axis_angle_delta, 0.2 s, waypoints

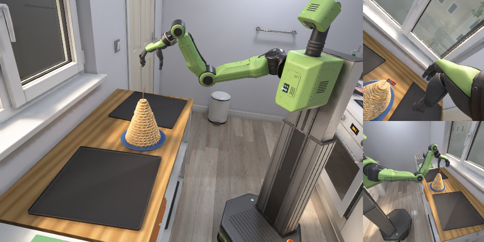R 623 -428 380, 2 -13 -99, 84 -53 9, 73, tips 15 3 125, 21 90 125, 3 91 126, -13 91 121. Base. Camera 1024 714 758, -40 -77 -49, -90 42 7

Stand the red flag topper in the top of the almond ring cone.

done
